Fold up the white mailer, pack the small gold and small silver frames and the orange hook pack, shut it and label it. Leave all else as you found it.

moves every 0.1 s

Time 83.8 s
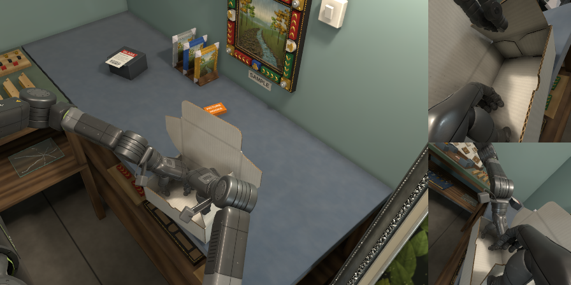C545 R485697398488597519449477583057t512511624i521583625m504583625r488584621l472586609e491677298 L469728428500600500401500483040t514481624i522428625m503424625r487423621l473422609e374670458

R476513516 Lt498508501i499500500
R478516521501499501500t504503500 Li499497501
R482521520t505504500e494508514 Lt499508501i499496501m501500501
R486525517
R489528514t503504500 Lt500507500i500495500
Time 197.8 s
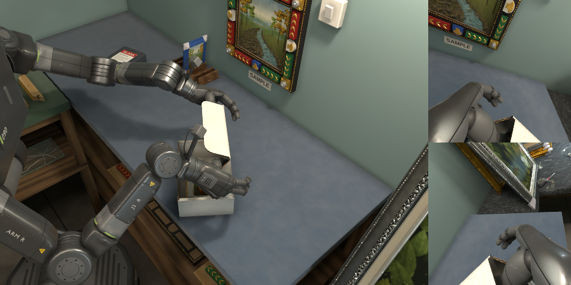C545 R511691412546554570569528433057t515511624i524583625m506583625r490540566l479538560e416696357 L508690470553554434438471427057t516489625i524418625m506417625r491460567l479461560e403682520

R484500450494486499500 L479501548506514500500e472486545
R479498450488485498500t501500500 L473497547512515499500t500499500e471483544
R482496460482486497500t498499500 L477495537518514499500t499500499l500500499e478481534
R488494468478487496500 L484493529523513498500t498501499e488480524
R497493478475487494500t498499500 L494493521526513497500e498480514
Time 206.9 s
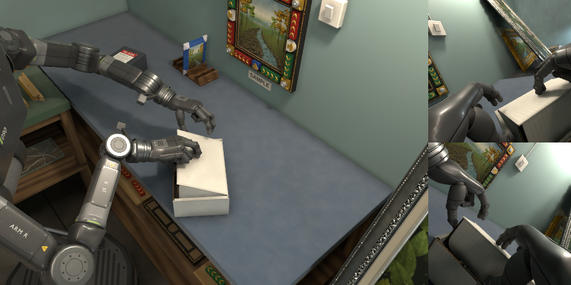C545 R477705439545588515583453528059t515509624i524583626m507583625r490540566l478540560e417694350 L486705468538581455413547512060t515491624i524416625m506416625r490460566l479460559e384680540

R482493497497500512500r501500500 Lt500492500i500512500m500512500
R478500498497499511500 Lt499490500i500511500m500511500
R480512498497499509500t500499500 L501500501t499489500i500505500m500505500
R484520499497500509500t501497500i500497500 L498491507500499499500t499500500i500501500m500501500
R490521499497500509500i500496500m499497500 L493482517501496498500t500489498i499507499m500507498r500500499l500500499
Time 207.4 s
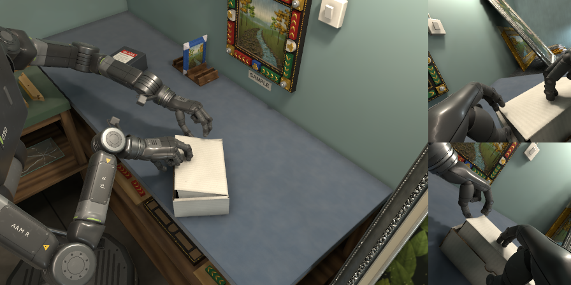C545 R468707438531595510590468530062t514511624i524588625m507588625r491540566l478540560e417694351 L485705469537581456412547512036t515479624i524429625m506429625r490460566l479460559e383680541

R495519500497500509500 L485479533504491495500t502475493i498515496m500514495r500500497l500500497
R497515499497500507500t500499500i500497500m500496500 L478484546506485493500t500499500i500501500m500501500r500500501l500501501
R498508499i500499500m500496500 L474488557508481491500t499506502m500495502l500500501
Ri500501500m500495500 L473491561509479490500r500500502
L473492562510478489500e448507506
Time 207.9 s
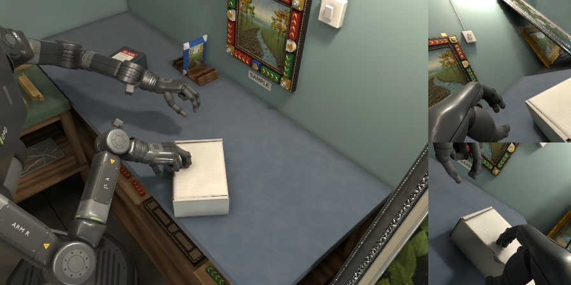C545 R466713438522597507592477531062t515509624i524584625m506588625r491540566l478540560e417695352 L477698492555580474417556497028t515475624i524432625m506431625r490460566l478461559e365682547

Rm500494500 L473493562510477489500
L473492561510477489500
Rm501493500 L474493562510477490500
L474493563510477490500e458511489
Rm500492500 L474494563510477489500e461514484
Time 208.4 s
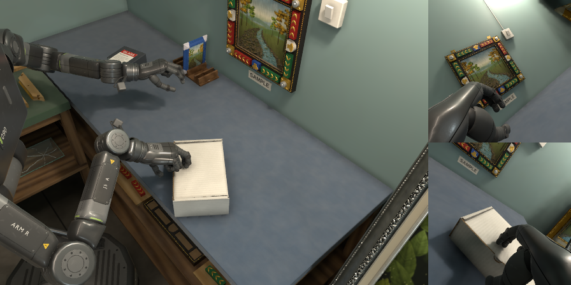C545 R466713438523597507592476531062t515509624i524585625m506588625r491540566l478540560e417695352 L466695520570571506431570481030t515476624i524431625m506431625r490460566l478461559e342686546

L475494562510477489500
L475495563510477489500
Rm500492499 L475495564510477490500e478523472
L478496556509479491500e485520475
L486497535506487494500e494513484
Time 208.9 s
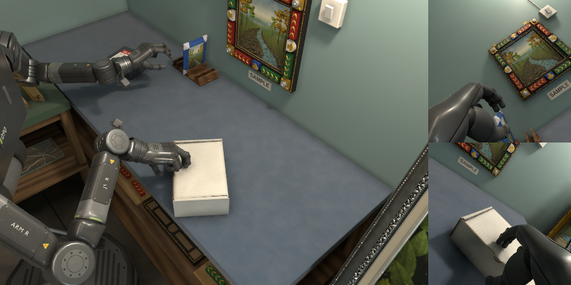C545 R466713438523597507592476531061t515509624i524585625m506585625r491540566l478540560e417695352 L453691554572553545456585471030t515476624i524431625m506431625r490460566l478461559e329694535

hold
L500500502
hold
Rm500495500
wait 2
Rm500495501 L502499498
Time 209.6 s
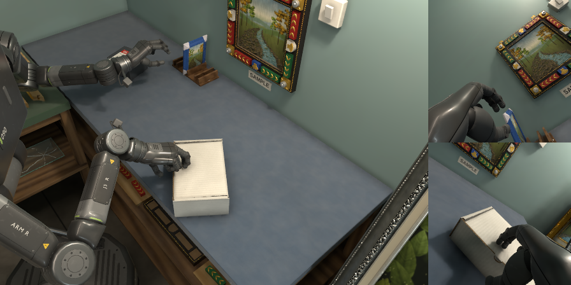C545 R466713438523597507592476531061t515509624i524585625m506584625r491540566l478540560e417695352 L451691558571550550459587471030t515476624i524431625m506431625r490460566l478461559e329696533

Rm500496501
hold
hold
R503489494499498502500m500498500e508491496
R507476486498496503500t500506500i500497500m500496500r500500499e514483489
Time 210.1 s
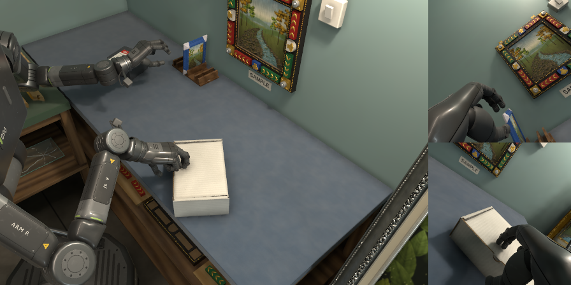C545 R466711437521598507592478532060t515509624i524585625m506582626r491540566l478540560e418694352 L452691557571550550459587471030t515476624i524431625m506431625r490460566l478461559e329696533

R519469467495491504500t501514499i500493500m500494499r500500497l501500498e516472472
R527473449492486505500t501521497i499489499m500491498e511466456
R533478436490482505500t500496500i500501500m500503500r499500501l500499501e505461446
R534481433490481506500l500500501 L500499498
R534482433489481506500r500500502l500500501
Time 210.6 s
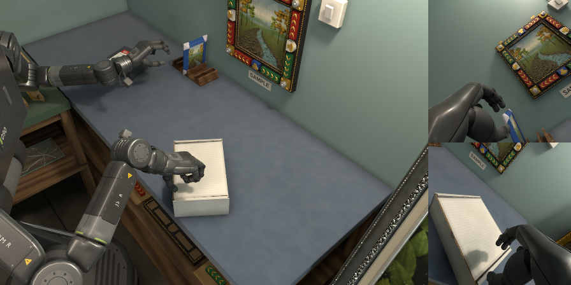C545 R479700411512599497582491556054t515513624i524582625m507582625r490540566l479539559e422679333 L452691557571550550459587471030t515476624i524431625m506431625r490460566l478461559e329696533

R535482433489481507500
R535482434489481506500t500499500
R535482433490480506500
R534483433489480506500
R531484437490482506500
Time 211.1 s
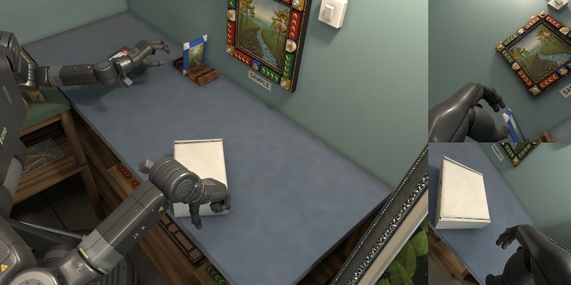C545 R495692379505598482561511579057t515511624i524583625m507583625r490540566l479539559e422663320 L452691557571550550459587471030t515476624i524431625m506431625r490460566l478461559e329696533

R521489458493488504500
R509494481
R501499498499498500500
hold
hold
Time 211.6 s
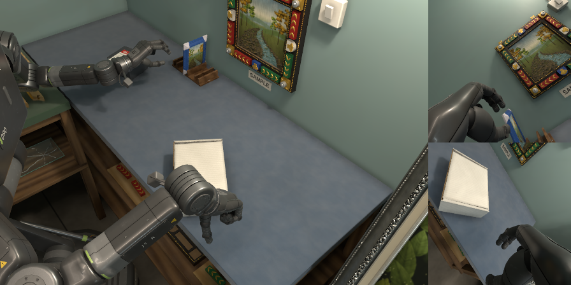C545 R499689371505598479554515583057t515511624i524583625m507583625r490540566l479539559e424659321 L452691557571550550459587471030t515476624i524431625m506431625r490460566l478461559e329696533

hold
hold
hold
R500500500
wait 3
B499498504
B495494516
B490487533
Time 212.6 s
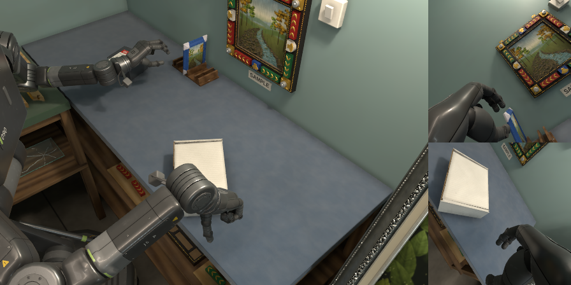C545 R500690373505598479552516584057t515511624i524583625m507583625r490540566l479539559e425659321 L450691558570550551459587471030t515476624i524431625m506431625r490460566l478461559e327696532

B486480549
B483474560
R499499497500500500500 B480471568
B479469571
B480471568
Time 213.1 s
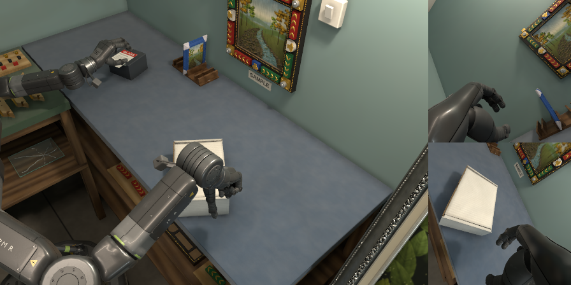C545 R500690391509598480533516593057t515511624i524583625m507583625r490540566l479539559e439659325 L412691561558550565467587463030t515476624i524431625m506431625r490460566l478461559e298696510

B483474562
R501500500 B486480550
B490486534
B495493516
hold
